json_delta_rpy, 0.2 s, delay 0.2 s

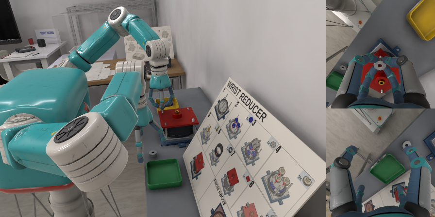R 337 -210 110, -1 1 -100, 100 -4 -1, 121, tips 0 -67 123, 67 0 123, 0 67 123, -67 0 124. L 428 50 109, -1 0 -100, 4 100 0, 20, tips 0 14 122, 16 0 122, 0 -19 123, -16 0 122. Base. Camera 363 -820 510, 7 90 -43, 99 -11 -8

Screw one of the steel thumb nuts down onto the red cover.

{"left": {"position": {"x": 0.1, "y": 0.8, "z": -6.8}, "rotation": {"roll": 0.0, "pitch": 0.0, "yaw": -1.0}, "grip": 0.04, "middle": {"middle_x": 0.0, "middle_y": 0.5, "middle_z": -1.0}}}
